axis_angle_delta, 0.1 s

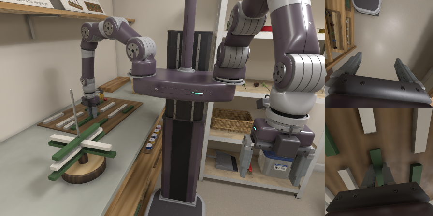R -66 -555 22, 0 1 -100, 11 99 1, 23. L 498 245 240, 0 0 -100, 0 100 0, 94. Base. Camera 867 81 531, -90 -19 -39, -22 98 2

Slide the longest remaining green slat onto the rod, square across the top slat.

right position: 0.0 0.0 0.0; rotation: -1.00 -0.10 0.00 0.4; gripper: 1.3
left position: 0.0 0.0 0.0
base: 0.0 0.0 0.0
